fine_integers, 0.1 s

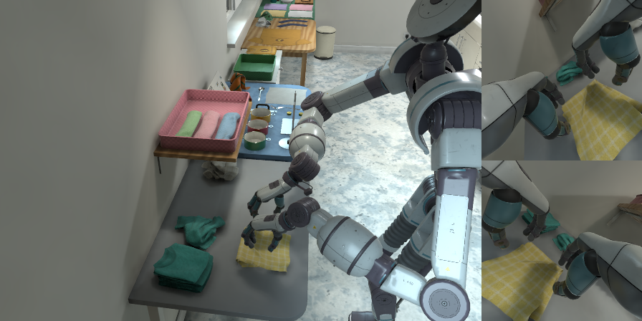R 553 105 845, 11 3 -99, 97 21 12, 43, tips 21 26 153, 30 90 155, 6 90 155. L 551 248 841, 11 -2 -99, -97 20 -11, 45, tips 21 -25 153, 30 -91 155, 6 -91 154. Base. Camera 456 1285 1892, 13 -82 -56, -99 -15 -1
55328,10498,84454,19209,23916,1456,4334,2102,2641,15346,2980,9024,15501,567,9006,15484,55105,24755,84092,-19403,23761,-1360,4548,2109,-2524,15326,2985,-9107,15472,569,-9117,15433,0,0,0

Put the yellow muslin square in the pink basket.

57115,10656,83820,19365,24333,1153,4999,2110,2355,15347,2977,9290,15499,570,9232,15483,56966,24568,83476,-19575,24188,-1121,4917,2123,-2284,15322,2982,-9286,15468,572,-9298,15430,-6,1,0
